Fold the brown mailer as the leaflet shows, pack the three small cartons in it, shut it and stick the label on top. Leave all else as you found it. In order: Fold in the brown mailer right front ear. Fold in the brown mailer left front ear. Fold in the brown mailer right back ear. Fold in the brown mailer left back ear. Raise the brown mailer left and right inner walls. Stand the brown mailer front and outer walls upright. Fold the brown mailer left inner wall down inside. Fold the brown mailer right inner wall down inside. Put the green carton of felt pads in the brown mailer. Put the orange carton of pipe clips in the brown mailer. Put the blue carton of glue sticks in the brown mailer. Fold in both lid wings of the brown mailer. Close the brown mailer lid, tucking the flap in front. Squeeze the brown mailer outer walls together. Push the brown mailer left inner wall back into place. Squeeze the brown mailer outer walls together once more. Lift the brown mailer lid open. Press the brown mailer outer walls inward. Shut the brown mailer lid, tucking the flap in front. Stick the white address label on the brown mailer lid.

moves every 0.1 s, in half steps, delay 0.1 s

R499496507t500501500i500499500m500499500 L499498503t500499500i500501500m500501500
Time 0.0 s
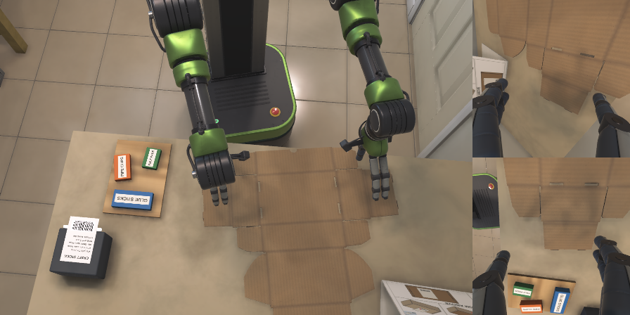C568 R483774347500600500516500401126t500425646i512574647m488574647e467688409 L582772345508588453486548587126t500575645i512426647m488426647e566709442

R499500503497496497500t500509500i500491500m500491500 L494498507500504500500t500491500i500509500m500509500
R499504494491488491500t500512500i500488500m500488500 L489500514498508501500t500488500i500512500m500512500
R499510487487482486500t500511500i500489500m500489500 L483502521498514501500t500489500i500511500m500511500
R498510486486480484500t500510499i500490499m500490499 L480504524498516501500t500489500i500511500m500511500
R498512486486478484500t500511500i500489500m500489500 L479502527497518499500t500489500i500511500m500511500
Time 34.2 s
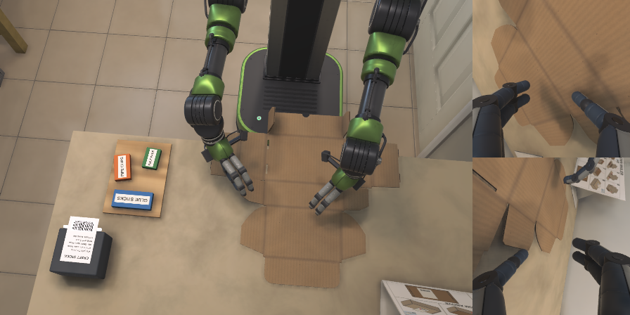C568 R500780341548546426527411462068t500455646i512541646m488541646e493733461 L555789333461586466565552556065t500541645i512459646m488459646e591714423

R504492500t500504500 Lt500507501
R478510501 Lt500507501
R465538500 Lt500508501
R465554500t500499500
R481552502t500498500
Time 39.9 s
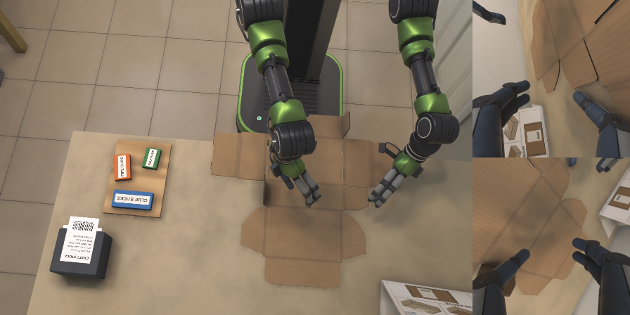C568 R537774335534585459555447435066t500458645i512541646m488541646e512713431 L589785333440545435531589533067t500543646i512459646m488459646e612734450

hold
R497498503
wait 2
R493522503
R486544504 L496498502
R482558504
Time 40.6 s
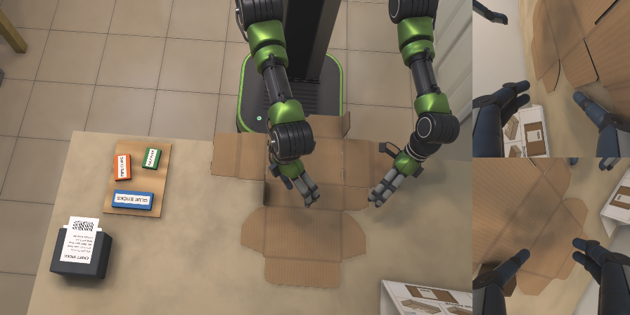C568 R536777335534585459555447435065t500458645i512541646m488541646e511713432 L589785333440545435531589533067t500543646i512459646m488459646e612734450

R482558504 L496500502
R484550503 L495508502
R486542504 L493514503
R488532503 L488514503
R489524505 L486508504
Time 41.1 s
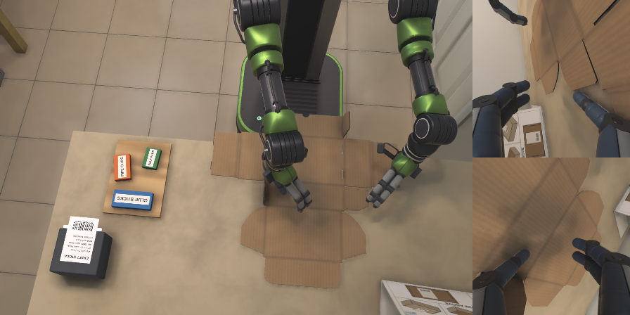C568 R534787335534585459555447435065t500458645i512541646m488541646e510713430 L588787333440545435531589533066t500542646i512459646m488459646e611734450

R493514503 L485504505t500501500
R495510504 L486502504
L486498504t500502500
Rt500496501 L487492501
R499506503 L488484503t500502500
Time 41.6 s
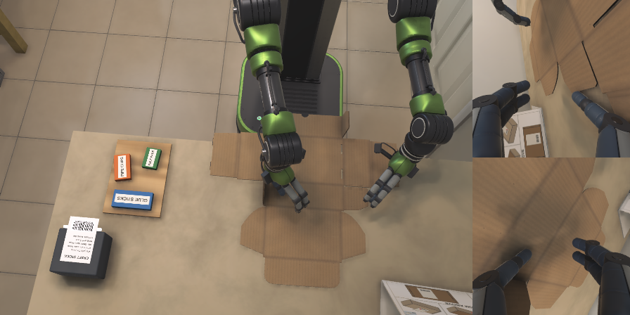C568 R532789335534585459555447435062t500461645i512541646m488541646e510712429 L586787334440546434532589533065t500541645i512459646m488459646e611734450

Rt500494501 L488478503
L488472503
Rt500493501 L486468502
L479464503t500498500
Rt500492501 L475464503t500497500
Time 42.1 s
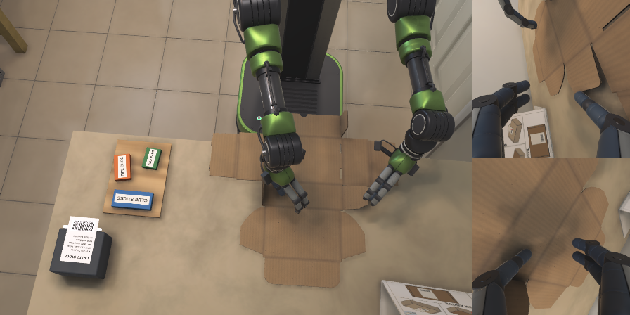C568 R532789335534585459555447435063t500460645i512541646m488541646e510711429 L585781334440546434532589533069t500545645i512459646m488459646e610734451

L471468504t500496500
L475476503
Rt500492500 L498492501t500497500
L523510498
L536538497
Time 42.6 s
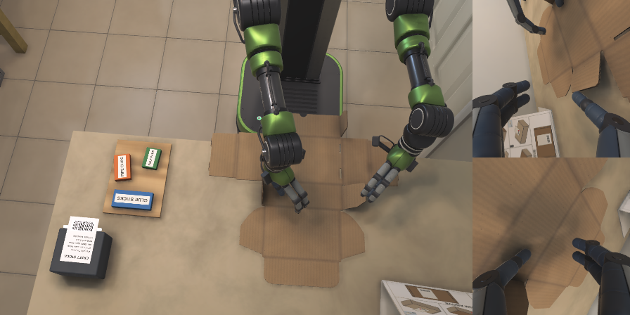C568 R532789335534585459555447435064t500460645i512541646m488541646e510711429 L583777334440546435532589533065t500541645i512459646m488459646e610734451

Rt500491500 L536554497t500501500
L518550501
Rt500490501 L499532503
L488514503
L484500503
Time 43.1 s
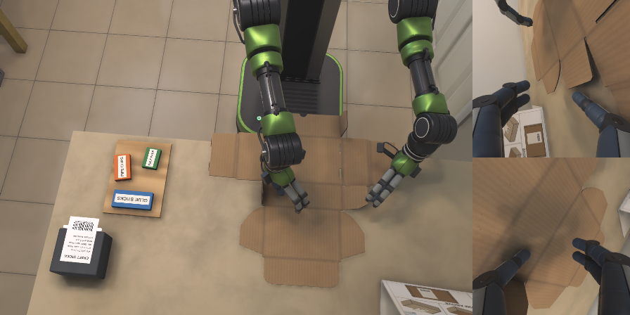C568 R532789335534585459555447435065t500459645i512541646m488541646e510711429 L587786334439545435531589533065t500541645i512459646m488459646e611734450

L484484503
Rt500490500 L486472502
L484468503
L481466502
Rt500490500 L475468503
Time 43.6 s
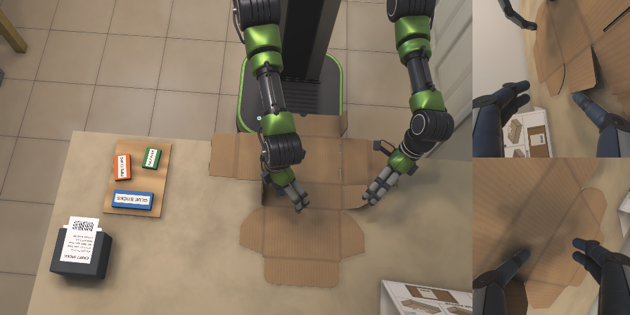C568 R532789335534585459555447435065t500459646i512541646m488541646e510711429 L584782334440546434531589533065t500542645i512459646m488459646e610734451

Rt500490500 L469468503
Rt500490500 L459470506t500501501
L454474505t500501501
Rt500490500 L462484504
hold
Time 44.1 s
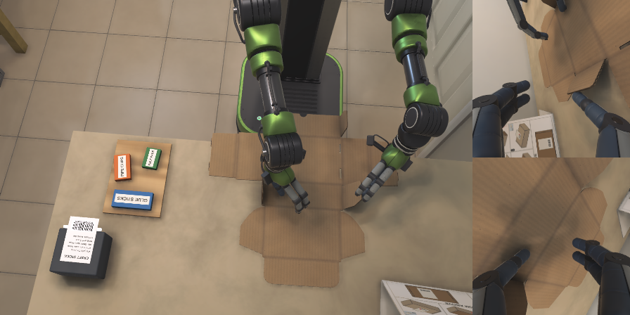C568 R533789335534585459555447435065t500458646i512541646m488541646e510711429 L578776335440546435531589533066t500542646i512459646m488459646e609734452

hold
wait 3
Rt500489500
L498500501
Lt500499500
hold
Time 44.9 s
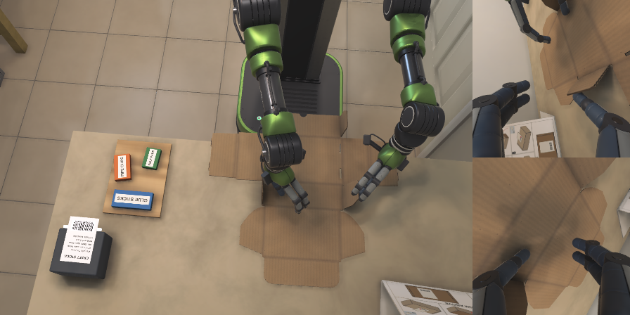C568 R532789335534585459555447435065t500458646i512541646m488541646e510711429 L576775335440546435531589533066t500543646i512459646m488459646e608734452

hold
L518494501
L538490501500498500500
L549498502
L545512502
L529526502500498500500
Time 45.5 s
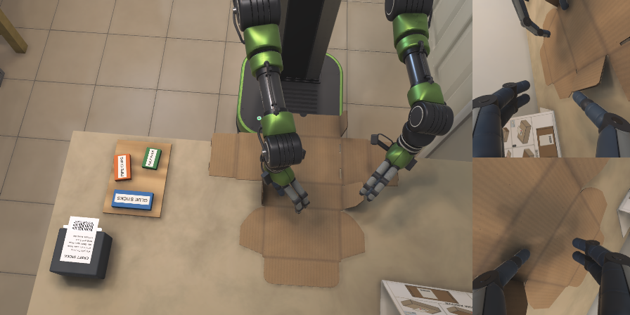C568 R532789335534585459555447435065t500458646i512541646m488541646e510711429 L582775334440545434531589534066t500542646i512459646m488459646e609734452

L513532500
L496528502
L486522502
L479510503
L479500503
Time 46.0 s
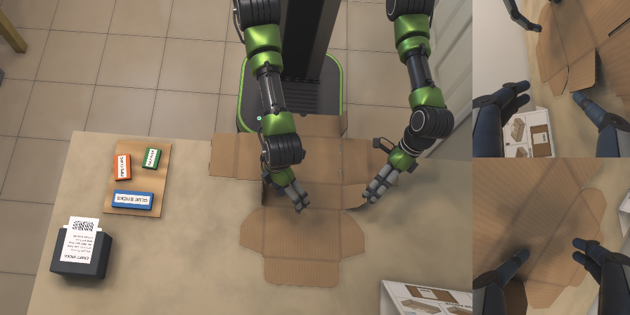C568 R532789335534585459555447435065t500458646i512541646m488541646e510711429 L584780334440545434530589534066t500542646i512459646m488459646e610734452

L474488505
Rt500489500 L470476502
L462472504
Rt500488500 L460472503
L469480503t500500499
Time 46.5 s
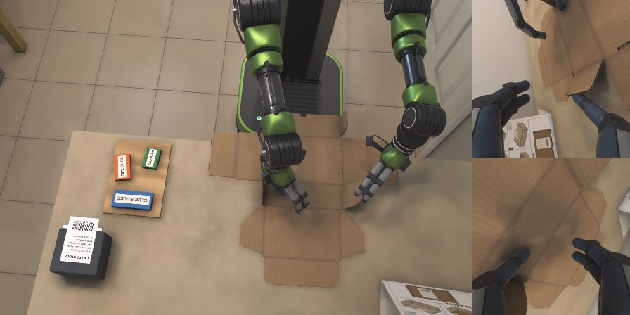C568 R533789335534585459555447435065t500458646i512541646m488541646e510711429 L578777335441546434530589534066t500542646i512459646m488459646e609735453

hold
hold
hold
hold
L479494503
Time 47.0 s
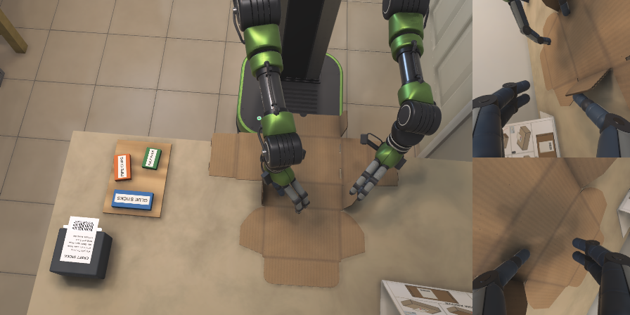C568 R533788334534585459555447435065t500458646i512541646m488541646e510711429 L575775335441545434530589534066t500543645i512459646m488459646e608735453

L460490505
L447490504
L445496505t500500501
L443504504
L443514504
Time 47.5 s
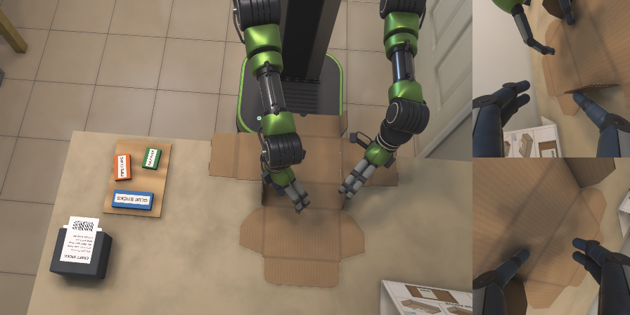C568 R533788334534585459555447435065t500458646i512541646m488541646e510711429 L567774336441546434531589534066t500543645i512459646m488459646e606735453

L443524504
L445536505t500499500
L454546505t500499500
L462550504t500499500
L477538504
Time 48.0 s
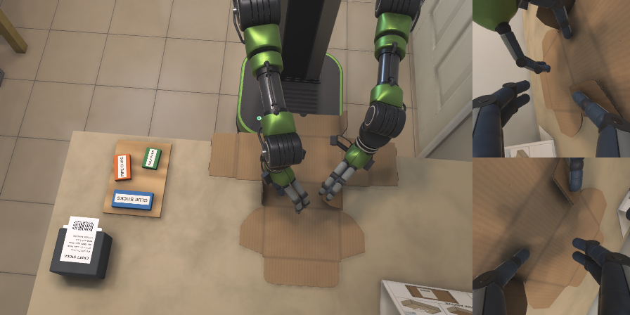C568 R533788334534585459555447435065t500458646i512541646m488541646e510711429 L556781336441545434530589534065t500542646i512459646m488459646e602734452

hold
hold
L498498501
L500478500t500502500
R497508508 L504452500t500503500
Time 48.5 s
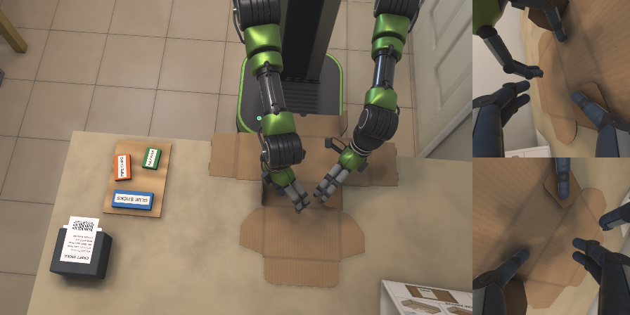C568 R533788335534585459555447435065t500458646i512541646m488541646e510711429 L554784337441546434530589534064t500540646i512459646m488459646e602734452

R495488509500498500500 L514422502502498504500
R491460509 L525406506504496509500t500502500
R486424508499498498500t500490499 L531418515507492521500t500501500
R482396508500500496500t500503500 L536442525512490532500
R474404516501508484500t500509500 L536468532514486540500t500499500
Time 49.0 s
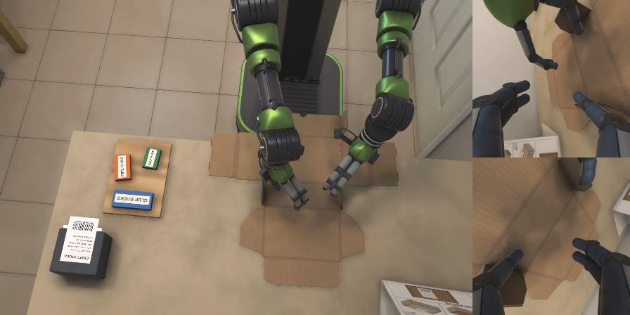C568 R531781335534585460555447436076t500447645i512541646m488541646e509714432 L558769338440543433523590537066t500543646i512459646m488459646e603735453

R470428525505516472500t500510500 L536482532515486544500
R466456531505522463500 L535492533515484544500
R465476534506526460500 L534492531515484544500
R465486534505526458500 L532494532515484544500
R467488533505526458500 L534494531515486544500
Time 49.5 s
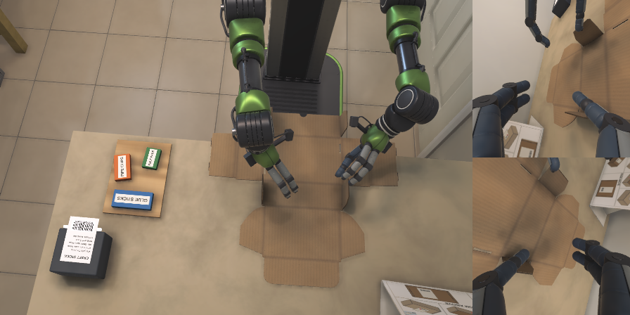C568 R525769340546577456534439428066t500457645i512541646m488541646e503720438 L566766344436532430491587549066t500542646i512459646m488459646e608737460

R467490535505526458500 L535496533515486544500
R469492534505526458500 L535494533515484544500
R469492534505526458500 L531496534517484543500
R468492532505526458500 L529498535515484544500
R467492535506526460500 L527502536515484544500
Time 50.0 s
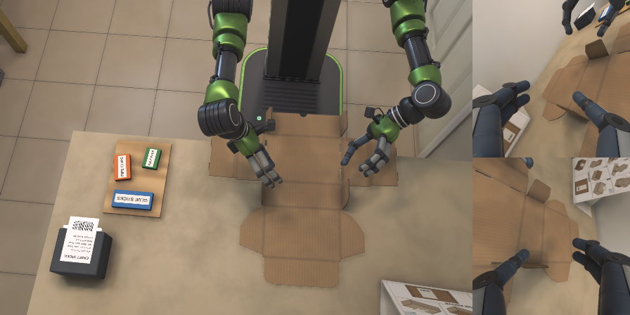C568 R519767347558563449501437422066t500457645i512541646m488541646e495726447 L572765350436521426460573556066t500542646i512459646m488459646e610739467

R467494535506526460500 L524504538515484544500
R470494536505526458500 L523508540515484544500
R473496537505526458500 L519512542515486544500
R475498538505526458500 L517514543515484544500
R478502539505526458500 L514516544515484544500
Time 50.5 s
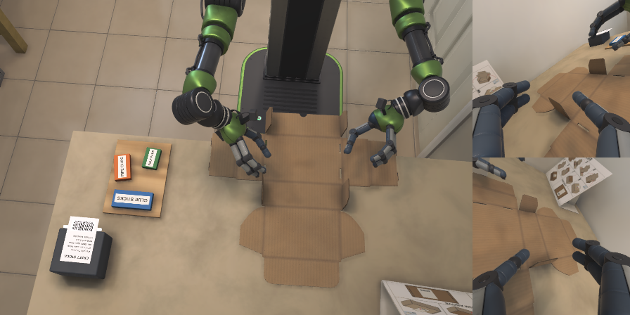C568 R512766354564546438465446423066t500457645i512541646m488541646e491732459 L578766359440509420432546557066t500542646i512459646m488459646e611740478

R481506541505526458500 L512516545517484543500
R485510544505526458500 L512516545515484544500
R488512545505526458500 L513516547515484544500
R490514546506526460500 L514518546515484544500
R491514548506526460500 L514516546515484544500
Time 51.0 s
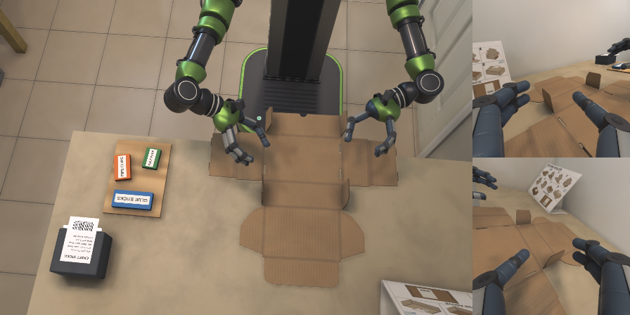C568 R509767362563531429439462430066t500457645i512541646m488541646e491736469 L580770367448503415417519552066t500542646i512459646m488459646e609740486

R493516547506526460500 L512516545515484544500
R493516547505528458500 L512516545515484544500
R493516547505528458500 L512516545515484544500
R493516547505528458500 L513516547516484541500
R493514547503526459500 L513516547516484541500
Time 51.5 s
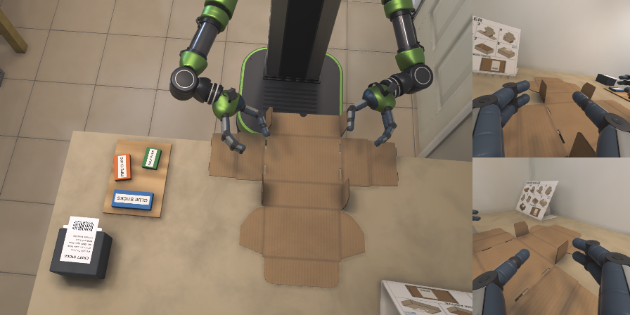C568 R507770372554516417418489444066t500457645i512541646m488541646e495740486 L583773377459498409410482541066t500542646i512459646m488459646e607740497

R493514547503526459500 L513518547515484544500
R493514547503526459500 L512516545514486544500
R493516547506526460500 L514518544512488545500
R493516547506528460500 L513516543507492545500
R493516547506528460500 L510512531503496531500
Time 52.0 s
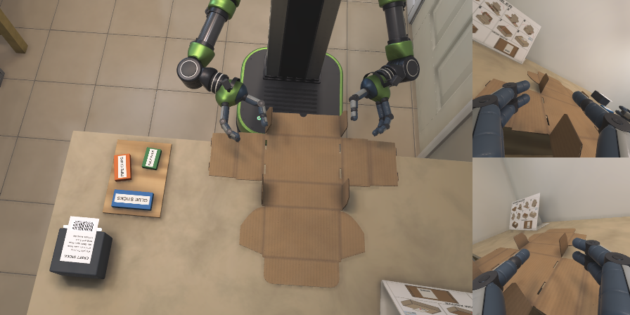C568 R505773380542506409410513459066t500457645i512541646m488541646e499740495 L586777385468497405416454530066t500542646i512459646m488459646e606739503

R493514547505528458500 L505506515499498518500
R495514546505526458500 L502500505
R495514546505526458500
R495514546506526460500 L501498502
R494514545505526463500
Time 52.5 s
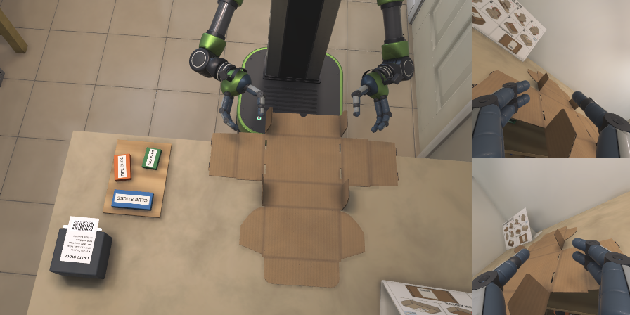C568 R503776389524500403412542478066t500457645i512541646m488541646e504740506 L587778388470494405422445529066t500542646i512459646m488459646e606738503

R495510533503520472500
hold
hold
R499500503
hold
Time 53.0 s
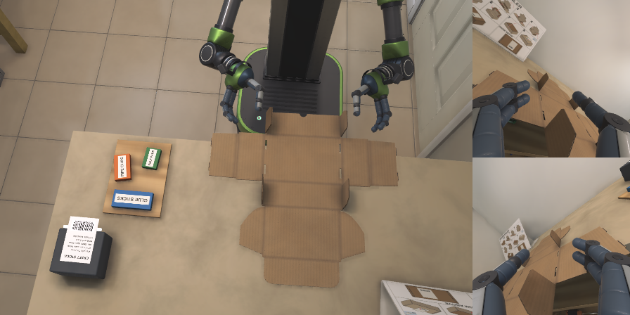C568 R503777394514499401417555488066t500457645i512541646m488541646e506739513 L587778388470494405422445529066t500542646i512459646m488459646e606738503

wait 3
R502498499
hold
R502498499
hold
hold
R492518510t500502500i500498500m500498500 L510518508502498499500t500498500i500502500m500502500
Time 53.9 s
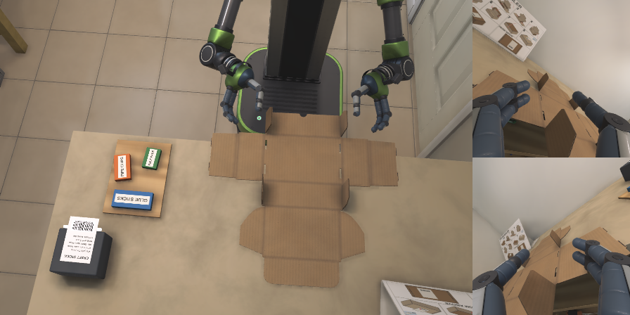C568 R503777394514499401417555488066t500457645i512541646m488541646e506739513 L587778388470494405422445529066t500542646i512459646m488459646e606738503

R482540519t500508500i500494500m500494500 L521540517505496498500t500492499i500506500m500506500
R472568526t500503500i500498500m500498500 L532566523507496497500t500497499i500503500m500503500
R465586525t500509499i500493499m500493499 L538586520507496497500t500491499i500507500m500507500
R468596506t500498500i500501500m500501500 L534596502t500503500i500499500m500499500
R475592483 L524594480t500503501
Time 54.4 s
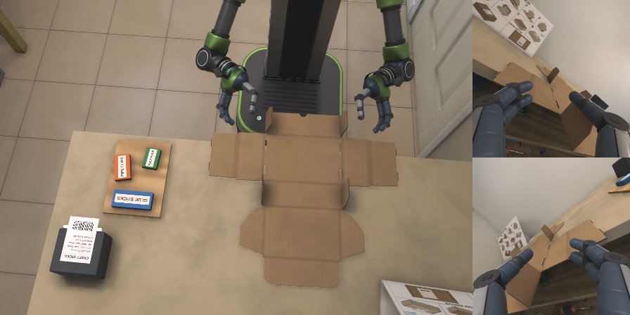C568 R497791398514498401417555488053t500465645i512535646m488535646e504740504 L593791391472498404420445525053t500535645i512465646m488465646e606740497

R488566459 L507568457502498499500
R499538445 L495538445
R506516445 L489516446
R505504454501500502500 L489504457501500497500
R503498472499502516500 L495496474498498486500
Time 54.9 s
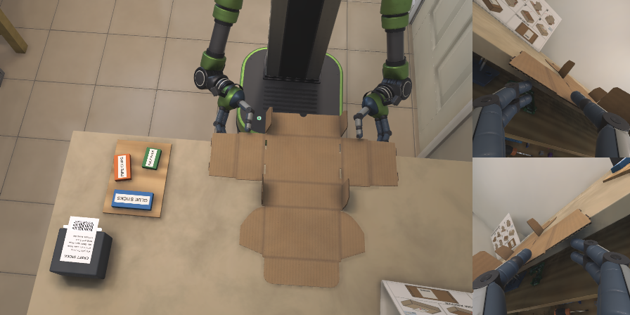C568 R496800388513498401417555488060t500461645i512538646m488538646e495740488 L593800382473498404420445524060t500539646i512462646m488462646e611740481

R499494487496504530500 L500492487492496473500
R497490497494504540500 L503490497489494461500
R495486498492504545500 L504488500486496456500
R496482500492504545500i500501501 L504484500486496454500
R496480500491504548500i500502501 L504482500486496456500
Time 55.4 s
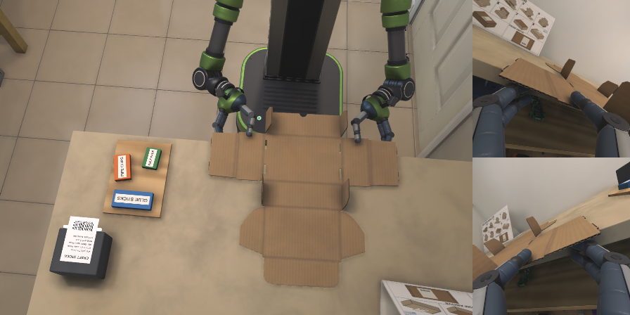C568 R496798386511498401406531489060t500460645i512537646m488538646e497740491 L593798379475498403408469525060t500539646i512462646m488462646e610740484

R498480501491502548500 L503480501486496456500i500499500
R498480501491500548500 L501480502486498456500
R500480500490500546500 L499480503484500455500
R500480500491500544500t500501500m500502501 L501480502485500456500
R500486500493500532500 L501486502490500469500
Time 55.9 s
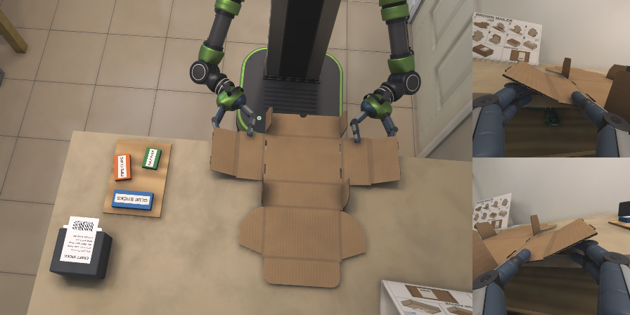C568 R496795386511495401401501489062t500459645i512539647m488537646e500740497 L593795379475496403403499525061t500540646i512462646m488462646e608740490

Rt500502500 L501492502494500483500t500499499
Ri500500499 Lt500498499i500499501
Ri500499499m500499499
R501498502501500502500t500505499i500496499m500496499 Lt500497500
Rt500508499i500494499m500494499
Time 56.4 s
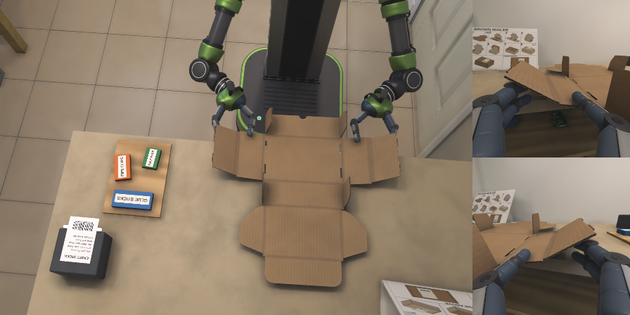C568 R496793386512494401401491489063t500459645i512539646m488538647e501740499 L593794379475495403404510525062t500541645i512460647m488462646e607740493

Rt500508499i500494500 Li500501500
Rt500505500i500496500m500498500
Rt500502500i500498500m500501500 Lt500498500i500502500
Rt500500501i500499500
Rt500499500m500503500
Ri500499500 L503500501t500498500i500502499
Rt500499500 Li500503499
Rt500499500i500500501
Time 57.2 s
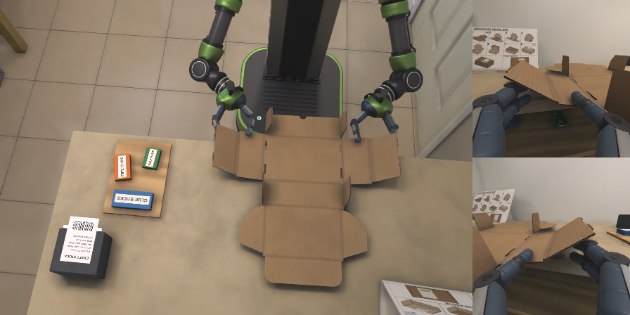C568 R496793386512495401401490489057t500463645i512538646m488536646e501740500 L593794379475495403404510525061t500540645i512460647m488462646e607740493

hold
Rt500499500m500501500
Ri500500499 Li500503500
R503496501498498510500t500507499i500492499m500494500 L499496503498500490500t500491500i500509500m500508500
R504492500496496524500t500516498i500486498m500487499 L495492502494502476500t500488500i500512500m500512500
R507488501494494536500t500524494i500479496m500481497 L491488504489506466500t500488500i500512500m500512500
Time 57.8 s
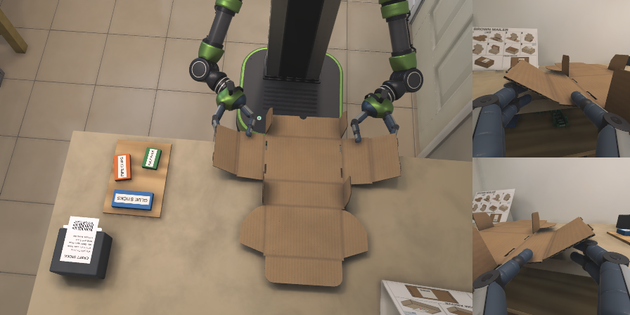C568 R496793386512495401401489489057t500463645i512537647m488536646e501740500 L593794379475495403404511525059t500538645i512461647m488463646e607740493

R509488500493492543500t500522493i500479495m500483496 L490486502487508457500t500488500i500499500m500512500
R512488501493492547500t500520493i500478495m500483496 L489486500486510456500t500487499m500512500
R513490500493490547500t500513496i500481496m500487497 L487488501487510453500t500496499i500503499m500499500
R513490500495488546500t500511497i500483496m500490498 L488490503490512454500t500493497i500513498m500503498
R511490500495488546500t500511497i500483496m500492499 L490492502490512454500t500486494i500521496m500508496
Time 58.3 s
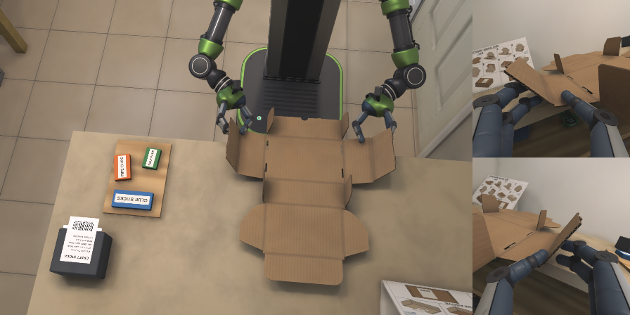C568 R498791386519495402409461485011t500488639i512520644m488512642e503740503 L591791379468495405412539528036t500523646i512461647m488480647e606740497

R512492501497486547500t500511496i500484495m500494499 L490494502490514454500t500480491i500524495m500515494
R512494501499486547500t500510497i500484495m500495499 L487494501493514455500t500485493i500519496m500512496
R513494500501484546500m500493498 L486496502495516454500t500488496i500518496m500512497
R513494500505484546500t500509497i500488496 L487496501499514454500i500516496
R513496499507484545500t500507498i500491498m500493499 L487496501501514453500t500491498i500513497m500510498
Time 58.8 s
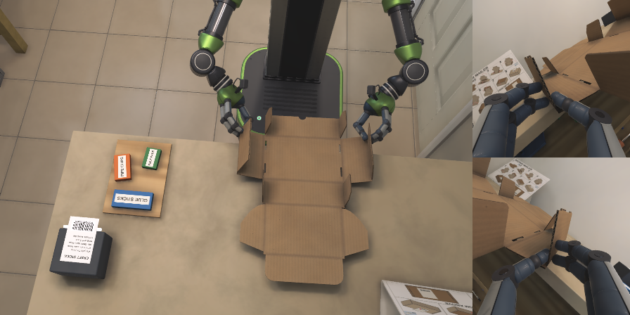C568 R500790385529501404428434478001t500492640i512513644m488508642e504740506 L589790379458501409432566532005t500507638i512480644m488490642e606739499

R513498499510484546500t500505499i500494499m500496500 L489496500505516454500t500489495m500512496
R511500500513486543500t500502499i500497499m500498500 L489498500507514457500t500489495i500507498
R511502500512488536500t500499500i500499500m500499500 L491500500508512464500t500491496i500504499m500510497
R508502499513492529500t500497501i500502501m500501501 L491502500508510470500t500493497i500501500m500508498
R508502499512492525500t500496502i500503502m500502501 L491502500510508474500t500495498i500499501m500507499
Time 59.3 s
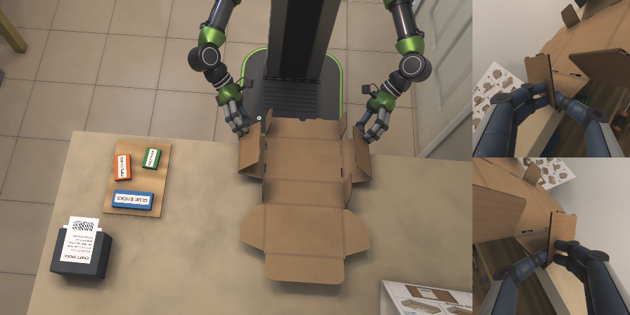C568 R502789385535517408454417467004t500490642i512513645m488510644e504739508 L587790379453517413459583539004t500508641i512485644m488489643e607739502

R510502498512494527500t500496502i500503502m500502501 L489504500508508470500t500496499i500498502m500506499
R508498499509496533500t500496501i500499499m500504501 L489502500505506463500t500498499i500498501m500505499
R506496499506498532500t500496502i500499500m500505502 L490500502502504466500t500499500i500499501m500504499
R504496500502500523500 L493498503501502478500t500502500i500499500m500502499
Lt500504501i500498500m500500501
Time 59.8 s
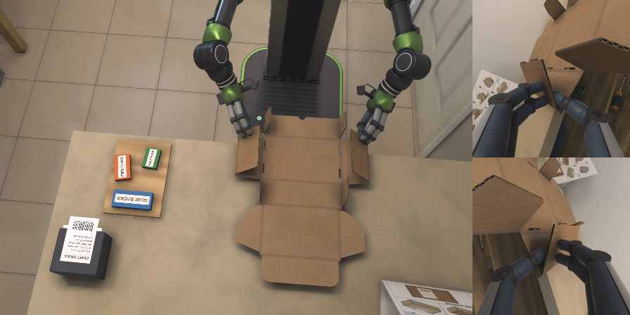C568 R504790385534531411474412459014t500484644i512517647m488514646e503739509 L585790379455531416480588543007t500509642i512480646m488489645e608739502

L497500503500500496500t500504501
R501500502i500497499 Li500503499m500498501
Lt500500501i500505499m500499500
Ri500496499
Ri500496499
